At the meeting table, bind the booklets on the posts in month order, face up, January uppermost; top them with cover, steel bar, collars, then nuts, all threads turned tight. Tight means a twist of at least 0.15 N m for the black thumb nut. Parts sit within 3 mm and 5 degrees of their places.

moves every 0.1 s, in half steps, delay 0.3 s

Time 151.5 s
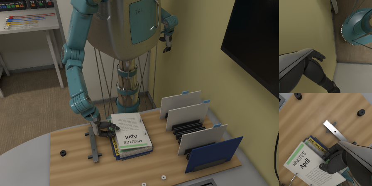C541 R478690405585547523454588488009t515535624i522560626m505560626e427629466 L540676581447559561435426515096t515512623i521394624m504394625e513611614

R516470505476482506500
R557458519466472506500
R582452528463464508500
R594446533463460511500
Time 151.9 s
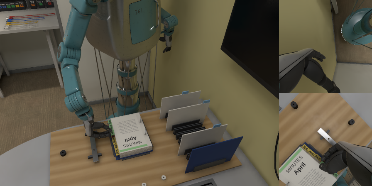C541 R470689403579557522446582481008t515535624i521559626m504559625e423627466 L540676581447559561435426515096t515512623i521394624m504394625e513611614

R595442535465460510500
R595440535465460510500
R595442535465460510500
R595442535466460511500
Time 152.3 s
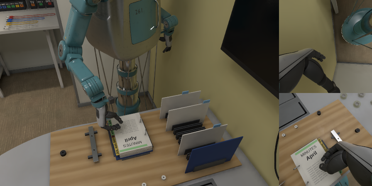C541 R485680408570568524450570449008t515535624i521559626m504558625e424628472 L540676581447559561435426515096t515512623i521394624m504394625e513611614

R597446537467460513500
R598450538468460514500
R599454540468460514500
R600460544469460516500e569512452
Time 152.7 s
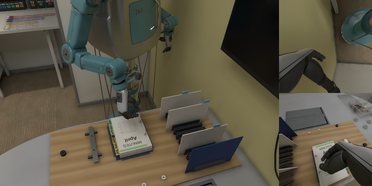C541 R504668416557579523464549420008t515535624i521559626m504558625e429630470 L540676581447559561435426515096t515512623i521394624m504394625e513611614

R601468549472462519500e578506437
R600476551472462522500e591502448
R601482556473462524500e605498472
R600490564475462527500e609492491
